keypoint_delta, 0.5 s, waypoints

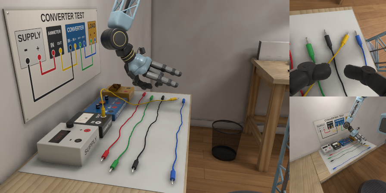R 43 326 1007, 57 77 29, 76 -36 -55, 19, tips 0 -23 158, 30 125 157, 0 20 160, -30 125 157. Camera 408, 0 35 94, 100 0 0

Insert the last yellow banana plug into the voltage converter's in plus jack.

R521552497458494544471511538t500500500i500500500m500500500r500500500
